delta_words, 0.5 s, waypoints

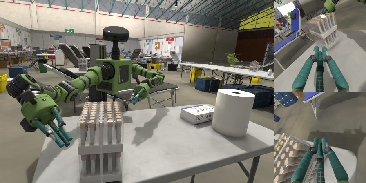R -179 240 374, 73 50 -46, -53 0 -85, 13. L -6 240 750, -35 17 -92, -94 -11 33, 12. Camera 412, 1 25 97, 100 -5 0

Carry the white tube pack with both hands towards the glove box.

R right 26 down 14 away 10 tipaway 0 L left 15 down 6 near 40 tipaway 0
